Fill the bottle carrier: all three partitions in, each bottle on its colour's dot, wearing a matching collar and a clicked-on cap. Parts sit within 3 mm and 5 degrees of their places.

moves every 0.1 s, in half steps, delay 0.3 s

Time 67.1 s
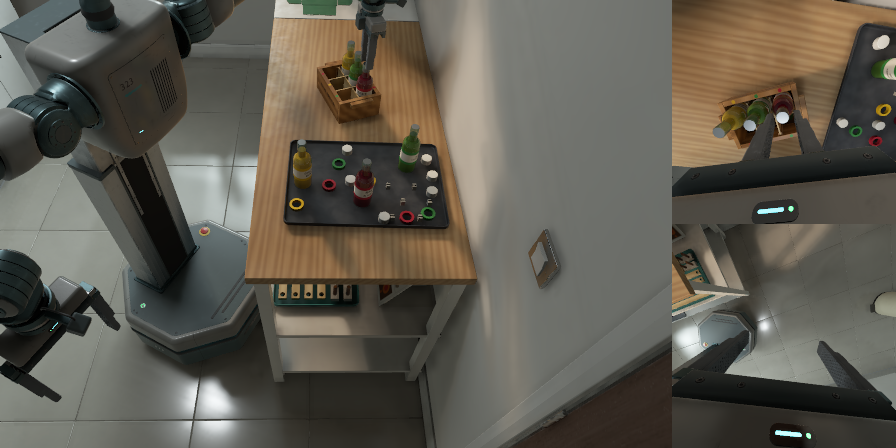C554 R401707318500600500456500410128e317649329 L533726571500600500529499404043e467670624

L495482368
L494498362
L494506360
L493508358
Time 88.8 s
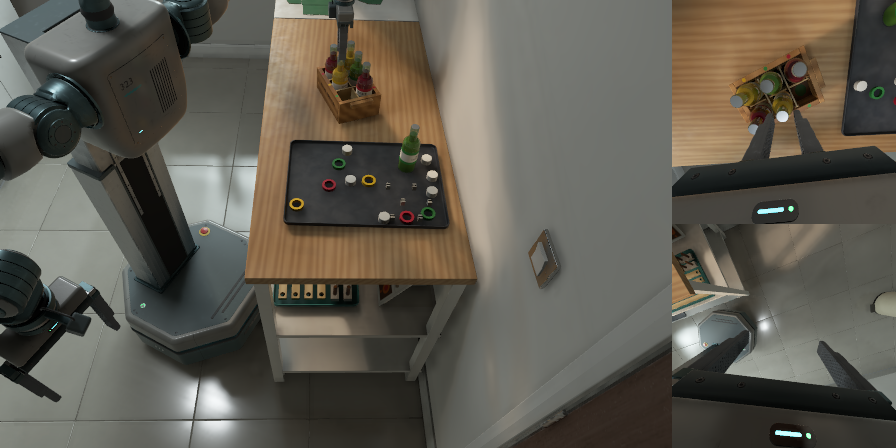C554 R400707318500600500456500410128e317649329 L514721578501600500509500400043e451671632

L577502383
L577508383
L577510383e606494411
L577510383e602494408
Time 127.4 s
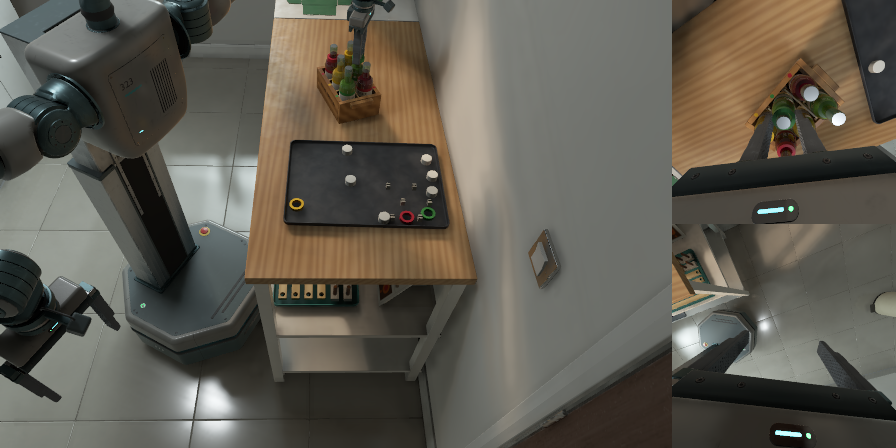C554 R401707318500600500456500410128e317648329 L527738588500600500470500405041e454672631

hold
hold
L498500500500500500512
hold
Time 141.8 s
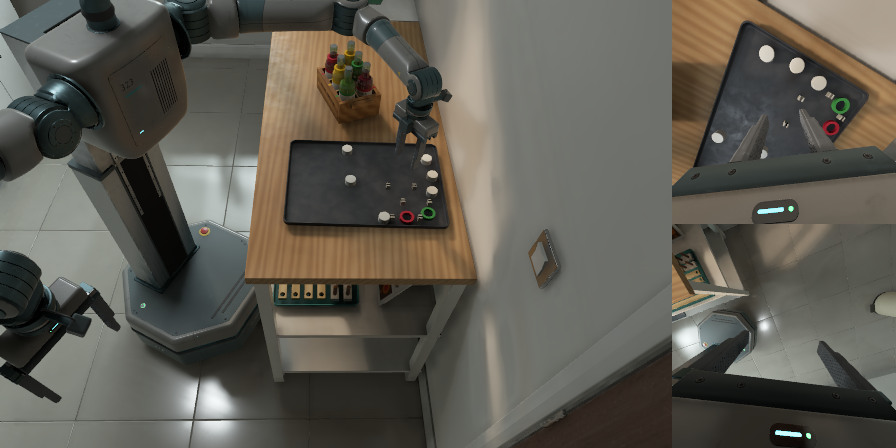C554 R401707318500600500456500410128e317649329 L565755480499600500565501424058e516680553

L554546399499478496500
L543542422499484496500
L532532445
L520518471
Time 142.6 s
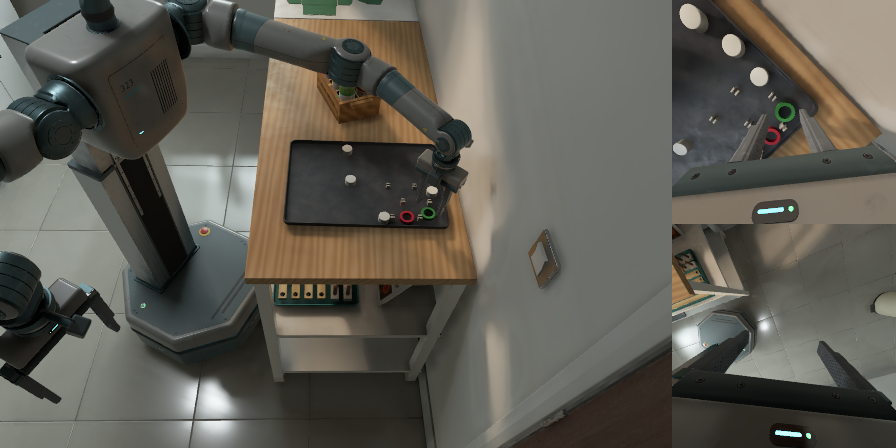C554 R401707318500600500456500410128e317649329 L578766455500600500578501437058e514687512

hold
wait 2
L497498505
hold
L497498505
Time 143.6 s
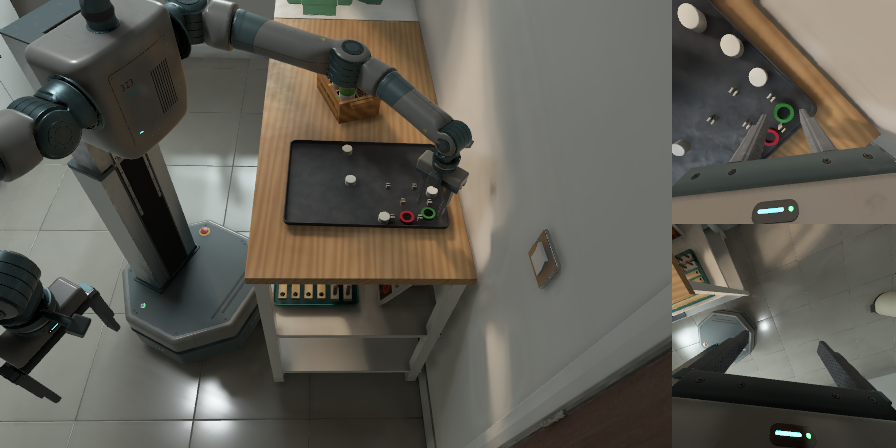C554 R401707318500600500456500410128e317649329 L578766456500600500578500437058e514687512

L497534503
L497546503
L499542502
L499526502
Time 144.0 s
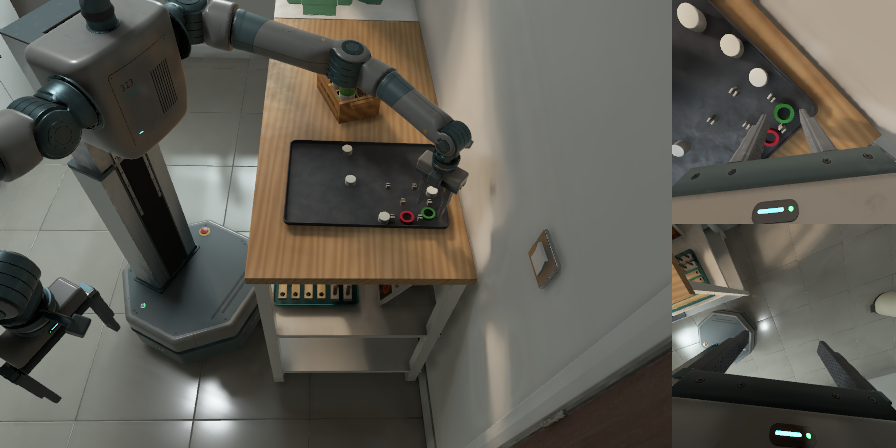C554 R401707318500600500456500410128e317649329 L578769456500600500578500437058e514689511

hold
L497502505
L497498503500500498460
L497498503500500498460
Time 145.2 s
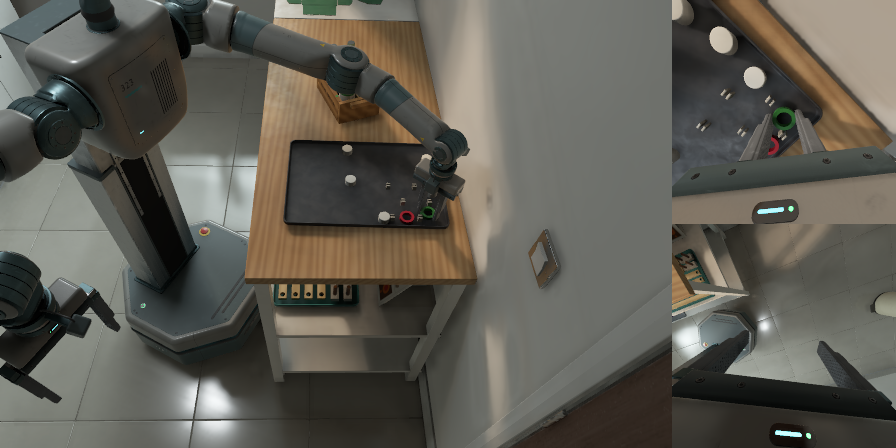C554 R401707318500600500456500410128e317649329 L578772456500600500578500437041e514690511

L450422592499496502500
L441432608499496502500e505462645
L438438613499494502500
L436440614
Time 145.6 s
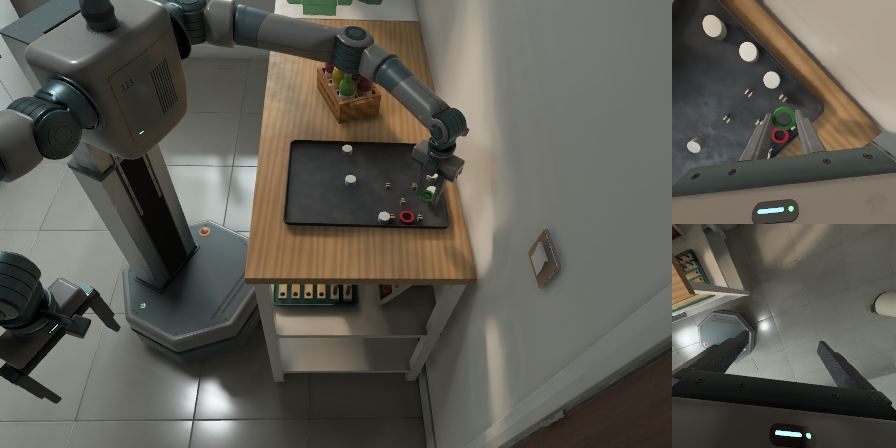C554 R401707318500600500456500410128e317649329 L572757467501600500579499438041e517683530

L436442614501494504500
L436442614501494504500
L436440614501494504500
L436442614500494502500
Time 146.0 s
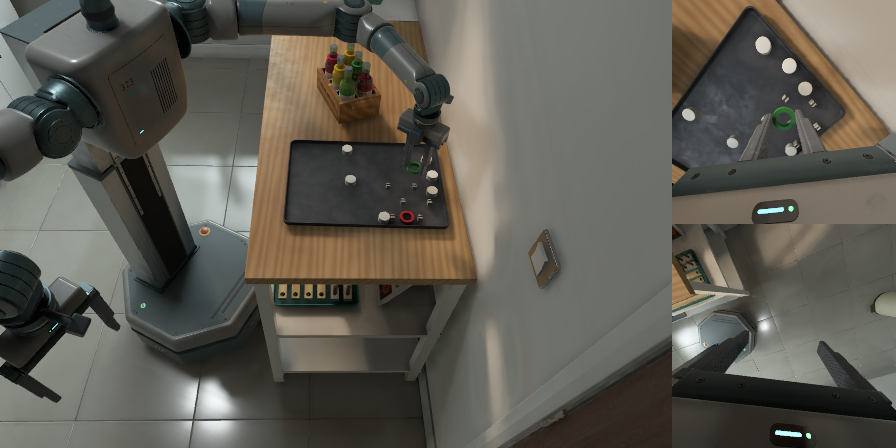C554 R401707318500600500456500410128e317649329 L563748483502600500580498440041e515677555

L438440613500492502500
L438440613500492502500
L438442613500492502500
L438442613500494502500
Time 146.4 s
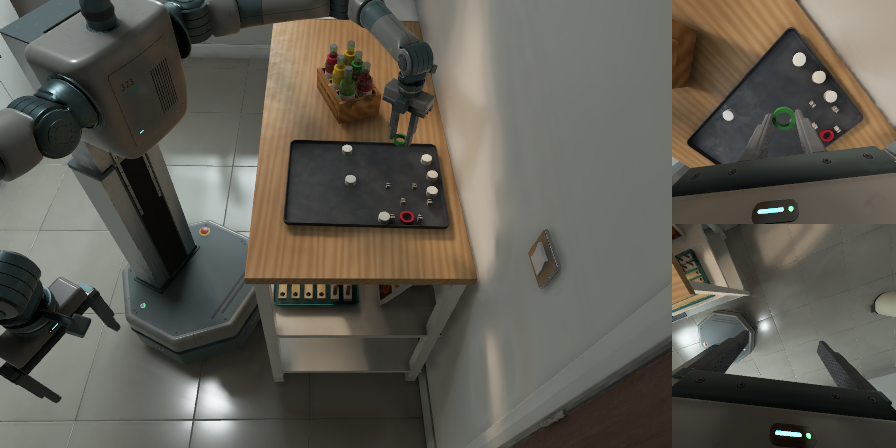C554 R401707318500600500456500410128e317649329 L553738501501600500582499443041e509673575

L438442613500494502500
L438440613500494502500
L438440613500492502500
L438440611500492502500
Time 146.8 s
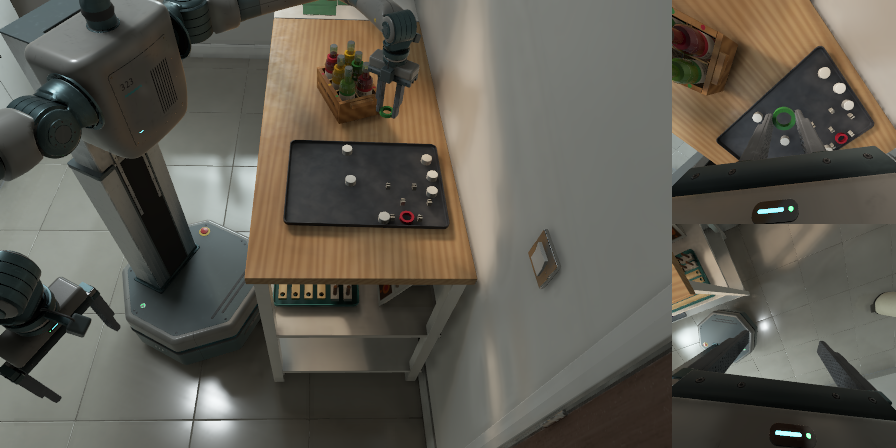C554 R401707318500600500456500410128e317649329 L544729520501600500585499447041e499670593

L436442614
L436444614500494502500
L436450614500494502500
L436474614
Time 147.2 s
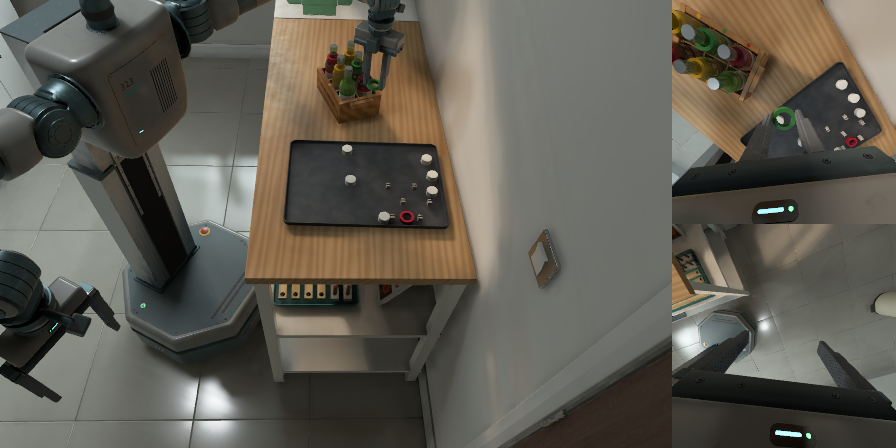C554 R401707318500600500456500410128e317649329 L534719538501600500587499450041e487668608

L438502611500496502500
L447540597
L460564573
L476568545500498502500
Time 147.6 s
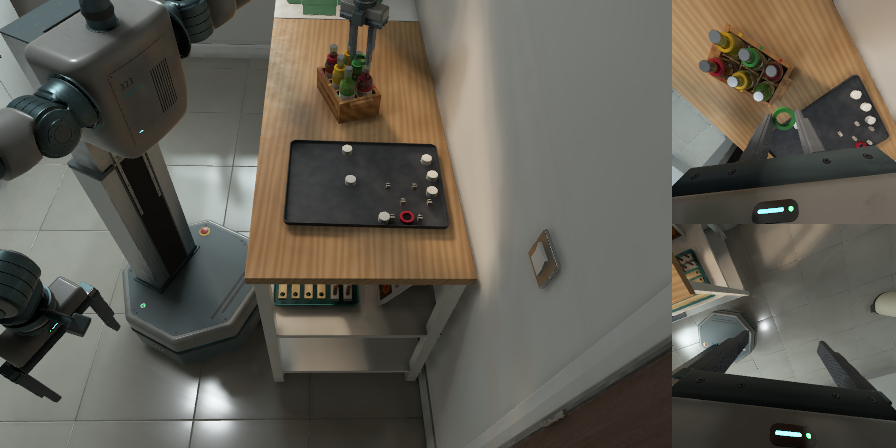C554 R401707318500600500456500410128e317649329 L522715559501600499588499453041e471669621

L487558524
L494536510
hold
hold
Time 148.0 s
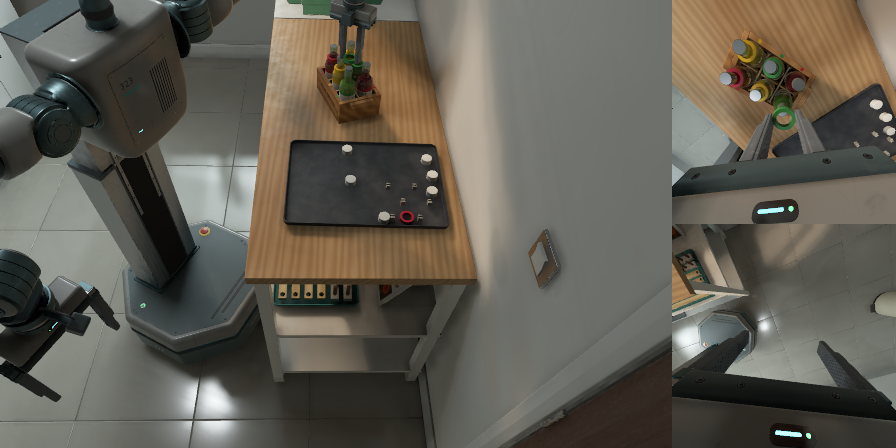C554 R401707318500600500456500410128e317648329 L518725567499600500589500454041e461671628

hold
hold
hold
hold
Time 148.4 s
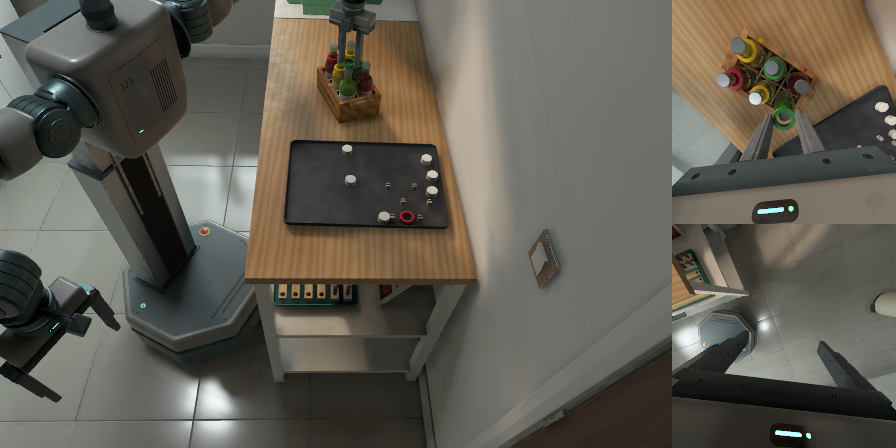C554 R401707318500600500456500410128e317649329 L518727567500600500589500454041e460671628

hold
L500498498
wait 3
L498512500
L498524500
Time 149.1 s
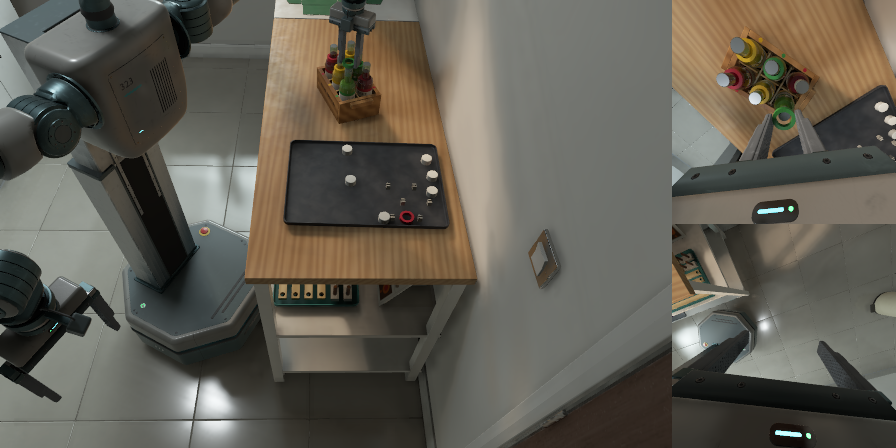C554 R401707318500600500456500410128e317649329 L518727567500600500589500454041e460671628

L496534501501500498500
L498536500
L498546500500500498500
L498556500
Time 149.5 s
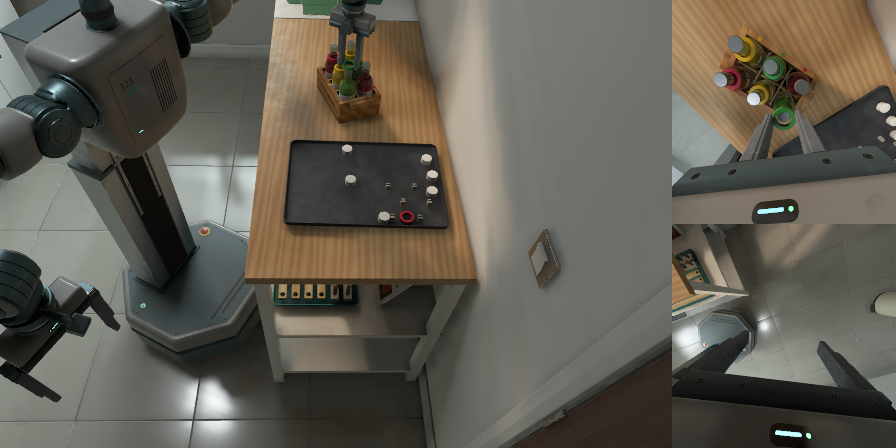C554 R401707318500600500456500410128e317649329 L518731567500600500589500454041e460671628

L496554501
L498544500
L498526500
L498512500
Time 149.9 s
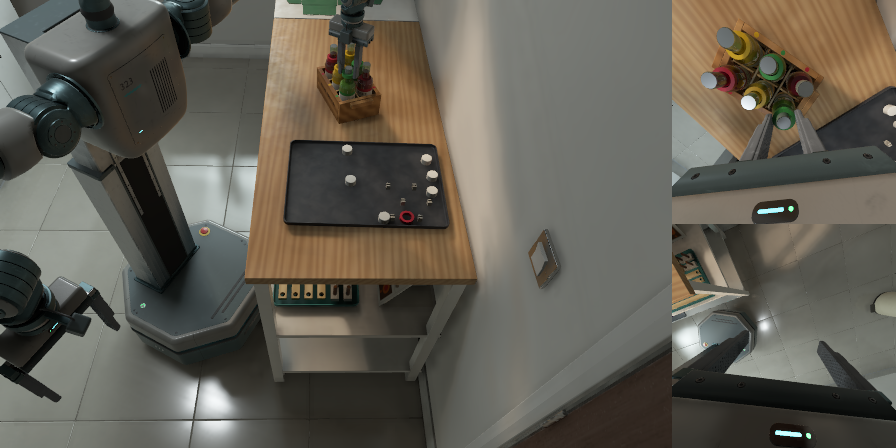C554 R401707318500600500456500410128e317649329 L518740567500600500589500454041e460671628

hold
hold
L498500500500500500511
hold
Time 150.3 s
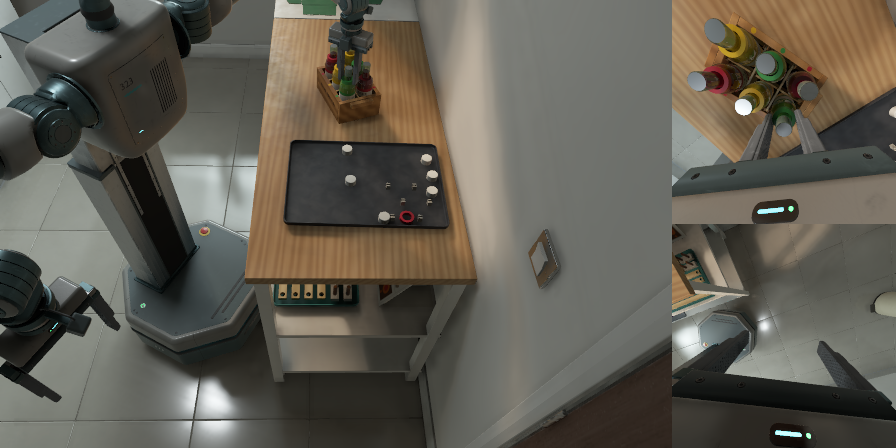C554 R401707318500600500456500410128e317649329 L518742567500600500589500454041e459672629

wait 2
L498494500
L498476500
L498452500
L501422496
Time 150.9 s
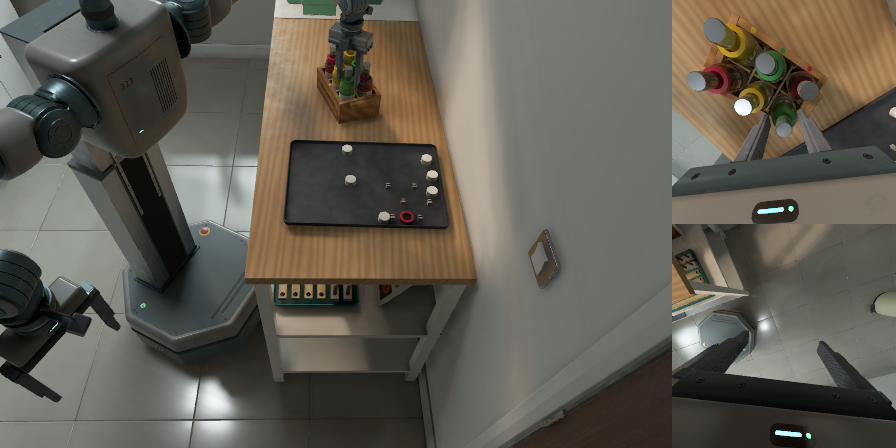C554 R401707318500600500456500410128e317649329 L518742567500600500589500454052e460672628

L504400483
L514398456499502502500
L524410427497504503500
Re502500500 L532448400495506503500e593488441
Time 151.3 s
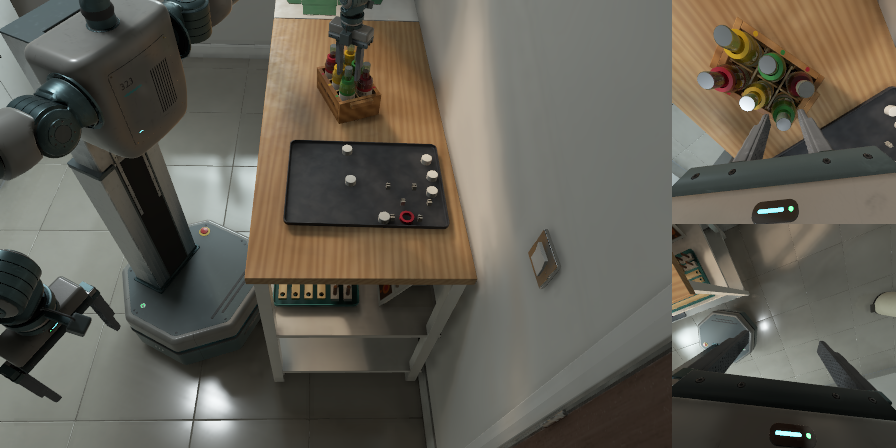C554 R401707318500600500456500410128e317649329 L519731566501600500589499454052e460671628

L539486386495508503500e595486432
L539520380493508504500
L539538380493510504500
L538548382491510504500
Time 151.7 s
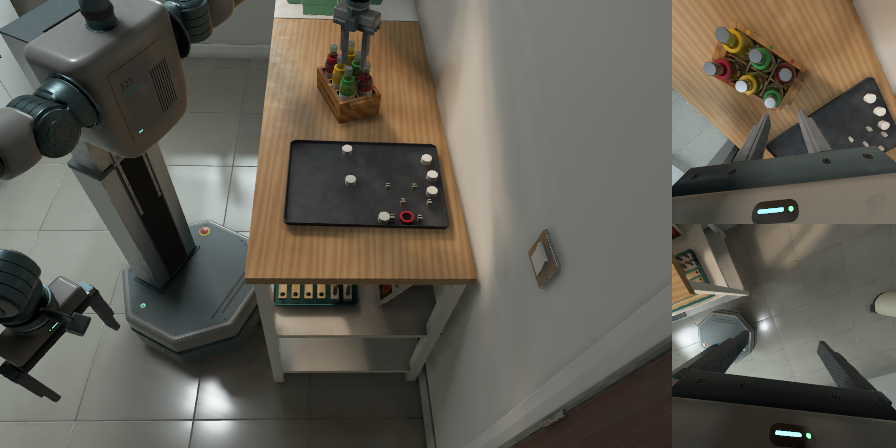C554 R401707318500600500456500410128e317649329 L523721554499600498588500452052e474669620

L538552382491510504500
L538552382489510505500
L540552382489512505500
L540552382489512505500
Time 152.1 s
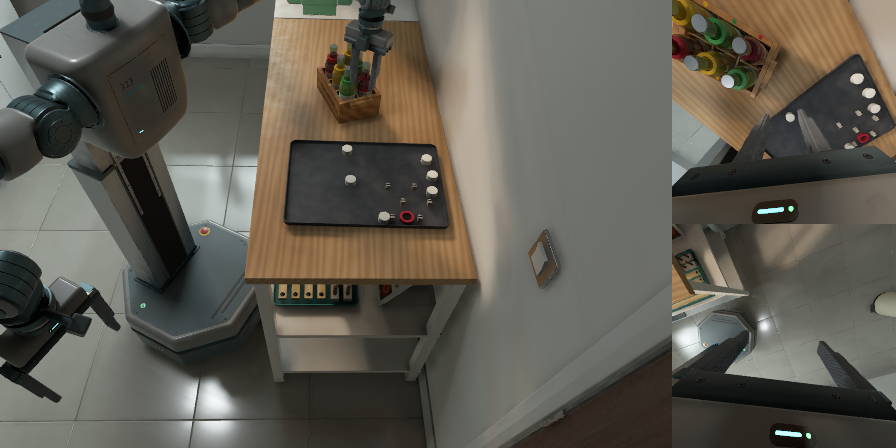C554 R401707318500600500456500410128e317649329 L530727534496600494585500447052e488670607

L540552382489512505500e566516406
L538552382489510507500e561518403
L538552382489510507500e557524400
L538552382491510504500
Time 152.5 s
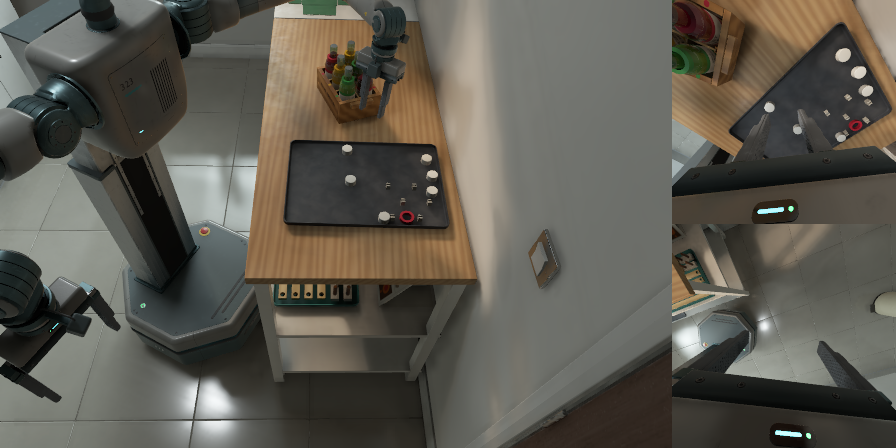C554 R401707318500600500456500410128e317649329 L537737511491599488581500441052e500673592

L540552382491512504500
L540552384491510504500
L540552382491510504500
L540552384493508504500
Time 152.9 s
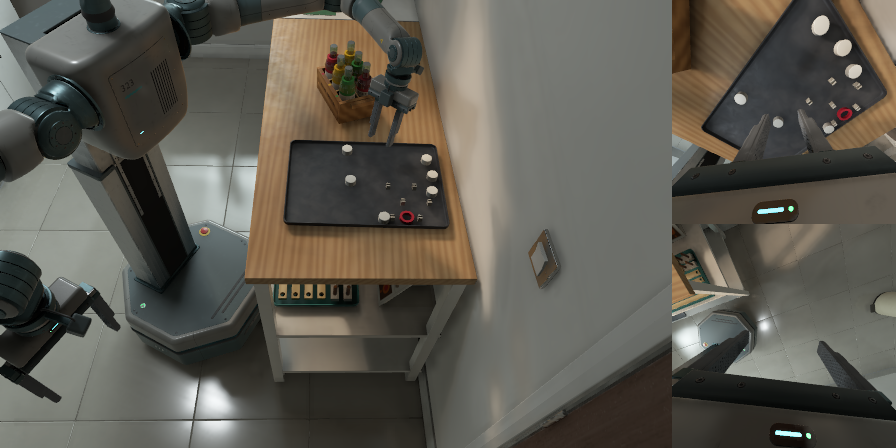C554 R401707318500600500456500410128e317649329 L543745493486598484577501437052e509677575

L538554384493508504500
L537556395494506501500
L532560408494506501500
L523554433
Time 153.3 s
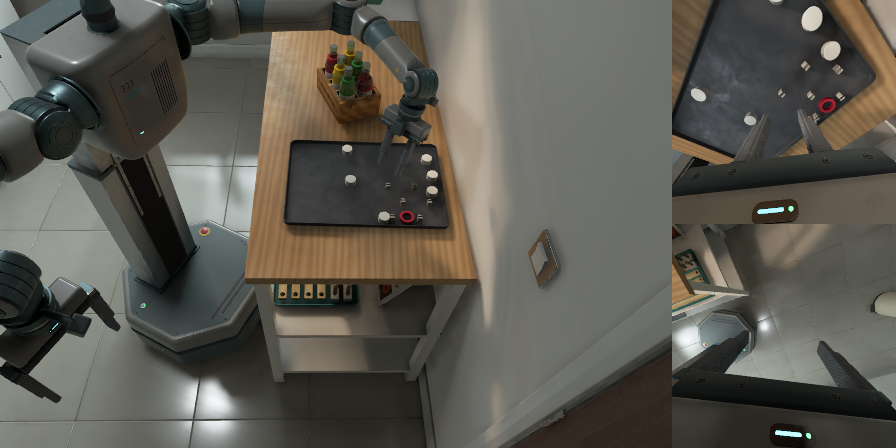C554 R401707318500600500456500410128e317649329 L550754473481596481574501432052e515683554

L515546457
L509530479
L504514493
hold
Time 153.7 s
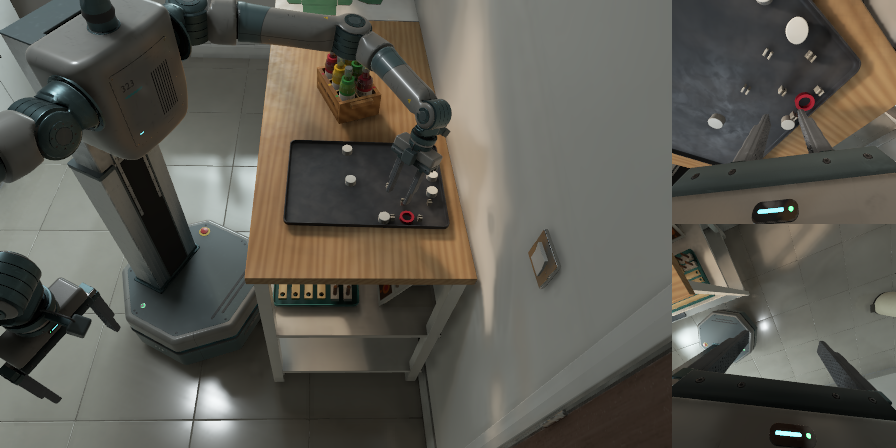C554 R401707317500600500456500410128e317650329 L555763458479596480571501430052e516689538

hold
hold
hold
hold
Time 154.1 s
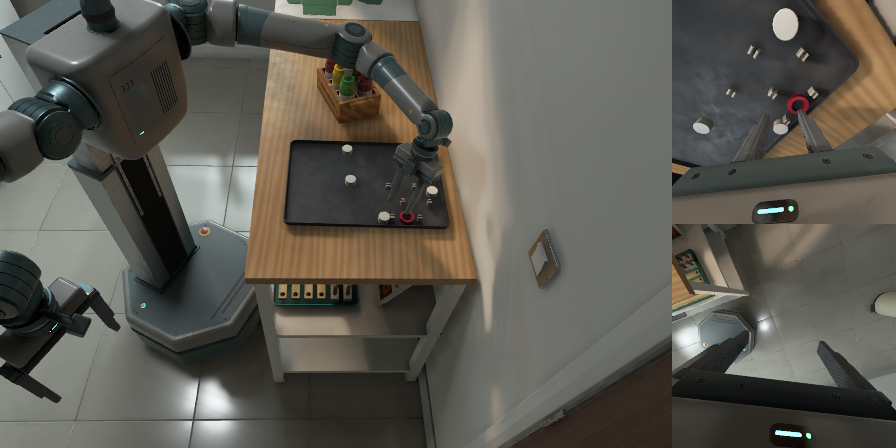C554 R401707318500600500456500410128e317650329 L556766456480596479571500430052e516690536

L499498506
hold
hold
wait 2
L499514502
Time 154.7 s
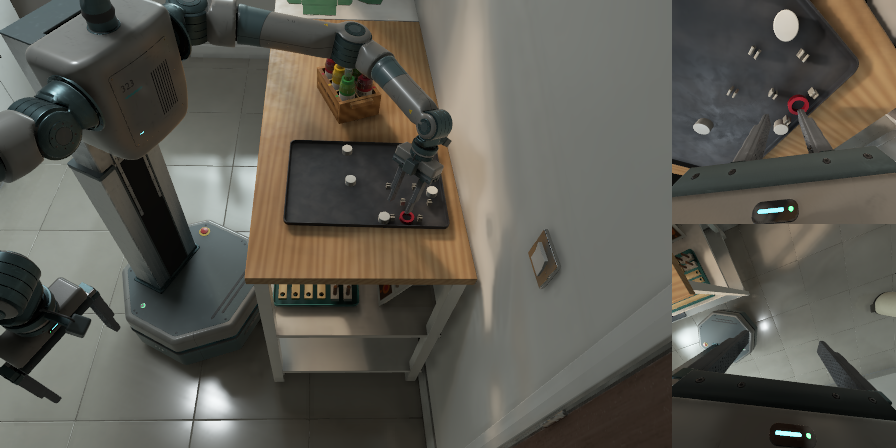C554 R401707318500600500456500410128e317650329 L556766457480596479571500430052e516690537

L499528502
L499536502
L499532504
L505520511
L511510520
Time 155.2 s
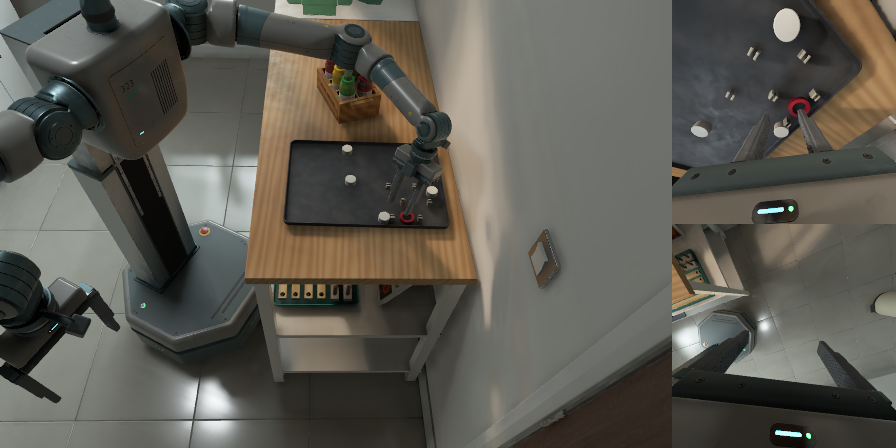C554 R401707318500600500456500410128e317650329 L556770457480596479571500430052e516692536

L516502525
L517496527
L511478520
L507458511500504500500
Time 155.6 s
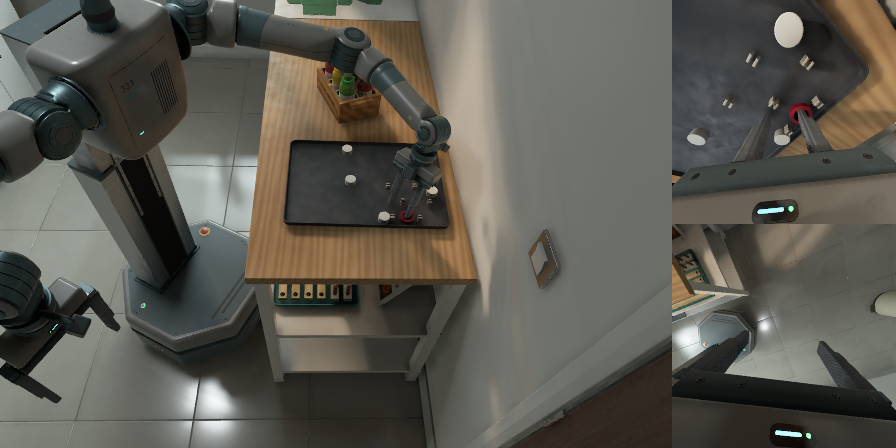C554 R401707318500600500456500410128e317650329 L558773459480596479571500430052e516693536

L502454501501516498500
L501462496503528497500
L503474493505538495500
L505484495505544495500
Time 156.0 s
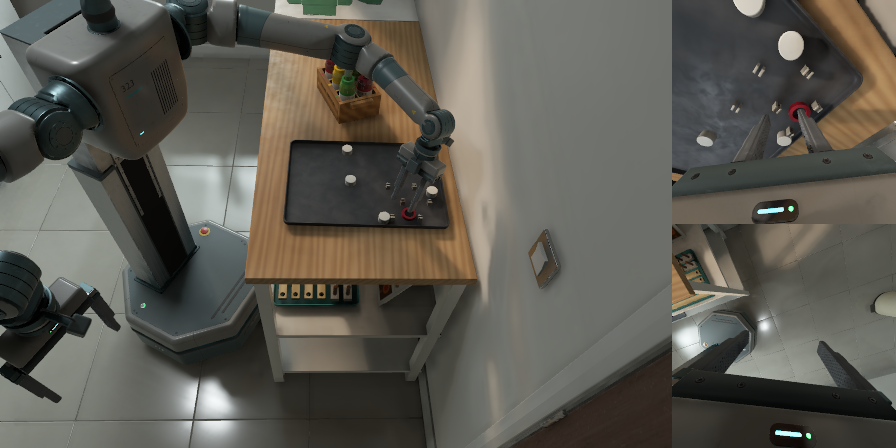C554 R401707318500600500456500410128e317650329 L559768461479596480569500428052e516691537

L505490497504546493500
L506492499504546493500
L503494497504546491500
L501494498502546491506
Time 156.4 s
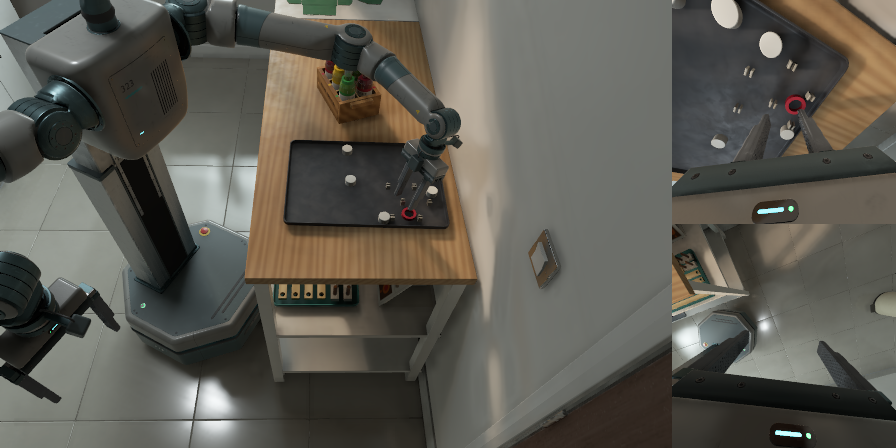C554 R401707317500600500456500410128e317650329 L560765459478597488548500412052e516688530

L501496498502546491500
L501496498502546491500
L503498497502546491500
L503498497502548491500
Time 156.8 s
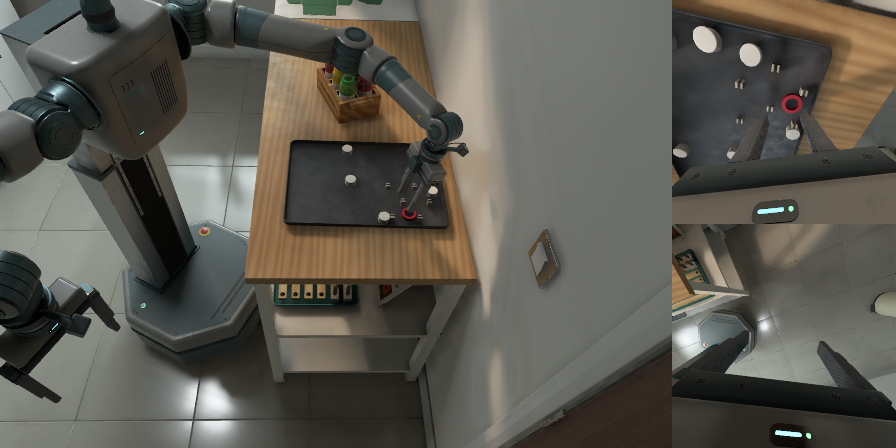C554 R401707318500600500456500410128e317650329 L561764459481598495523500403058e516687525

L503498497500546492500
L504498499500546492500
L502498500498546492500
L501498498498546492500
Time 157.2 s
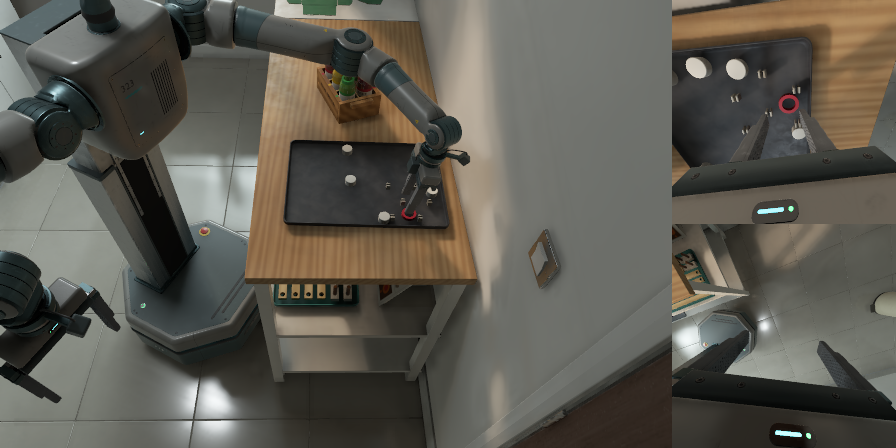C554 R401707318500600500456500410128e317650329 L561764458485599500499500400058e516686522

L501500498498546490500
L503500497496546491500
L503502497496546493500
L504502499496546493500
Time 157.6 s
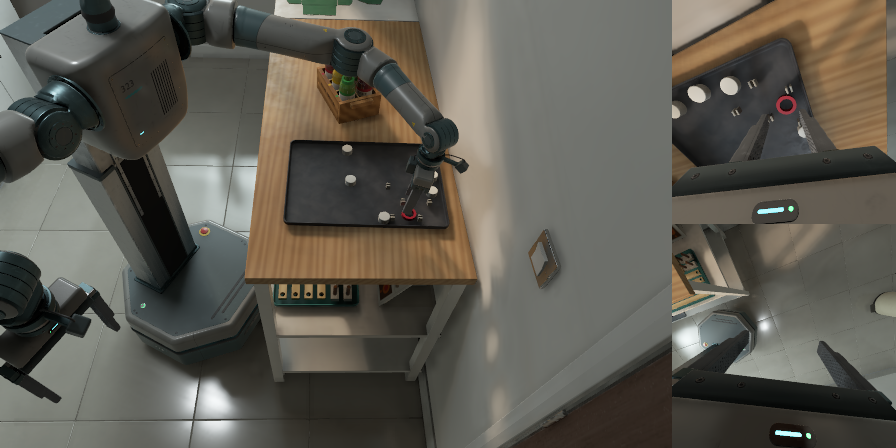C554 R401707318500600500456500410128e317650329 L562764457490599503472500404058e516685521

L503504497496546493500
L503504497494546493500
L503504497494544493500
L503506497495540495500
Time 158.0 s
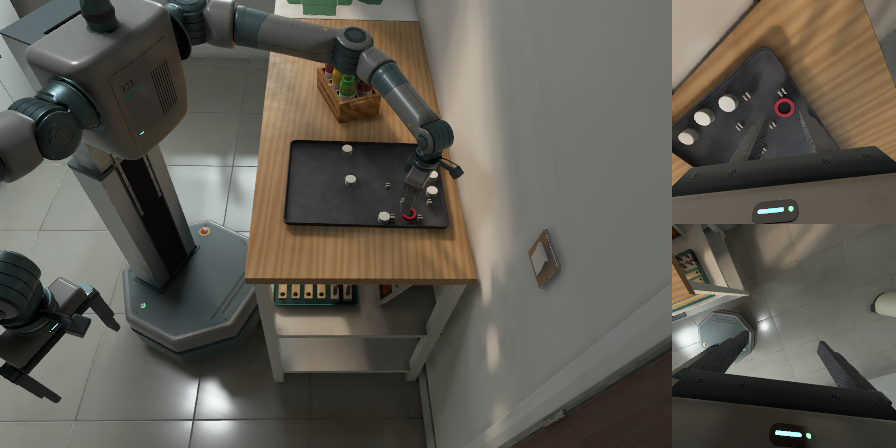C554 R401707318500600500456500410128e317650329 L563765456496600503444500417058e516685523

L503506497495532495500
L501504498497524497500
hold
hold
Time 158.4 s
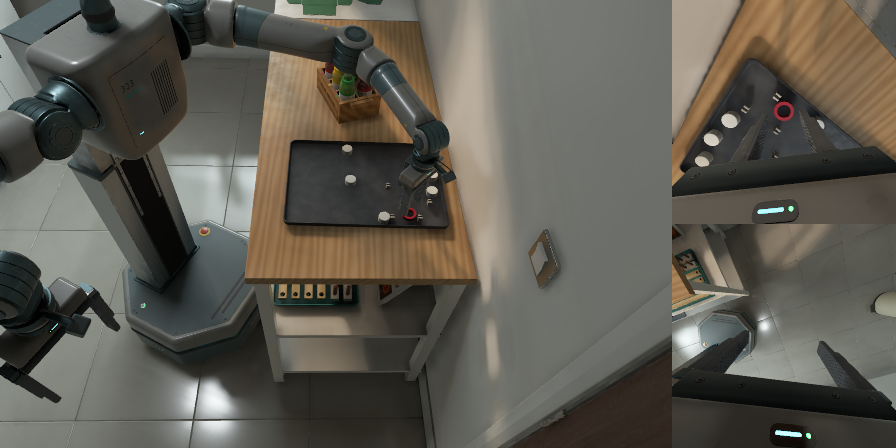C554 R401707318500600500456500410128e317650329 L564766455499600501427500431058e517685524

hold
hold
L499518502
L499536504
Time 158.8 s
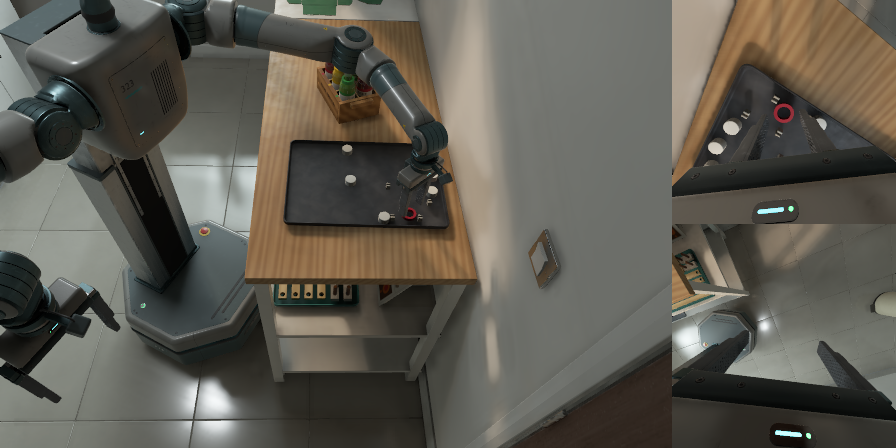C554 R401707318500600500456500410128e317650329 L564766455500600500425500434058e517686525

L499546504
L499542504
L499528502
hold
L499502502
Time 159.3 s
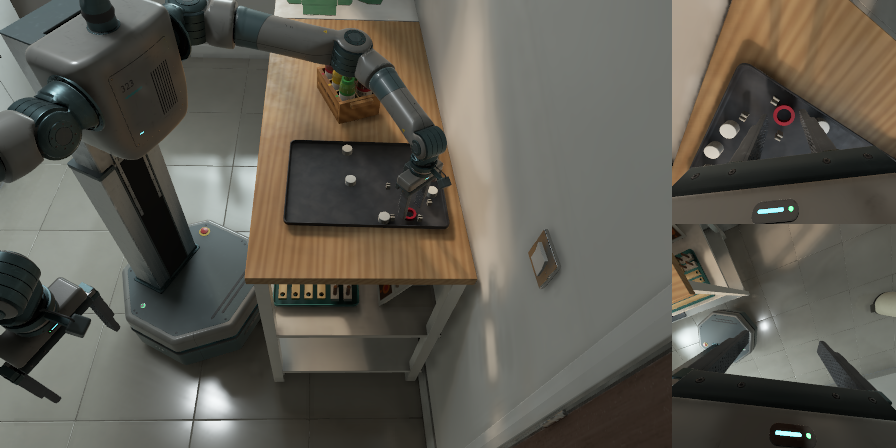C554 R401707318500600500456500410128e317650329 L564772455500600500425500434058e516689524

L499498502498500500460
L499498502498500500460
L499498502498500500460
hold
